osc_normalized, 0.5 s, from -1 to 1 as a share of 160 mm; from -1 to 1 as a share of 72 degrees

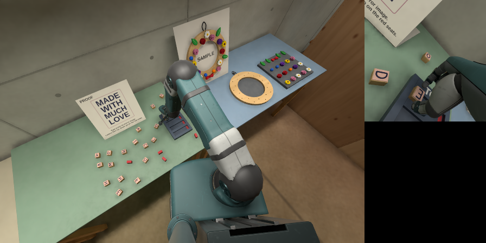R 547 239 50, 1 -5 -100, 88 48 -1, 19, tips 15 23 124, 15 72 125, 6 43 70. Base. Camera 6 168 945, 48 -4 -87, -8 -100 0

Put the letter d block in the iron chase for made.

[-0.238, 0.309, 0.083, -0.191, -0.005, 0.372, 0.54, 0.000, 0.000, 0.000, 0.000, 0.000, 0.000, 0.000, 0.004, 0.014, 0.000, 0.000, 0.000]
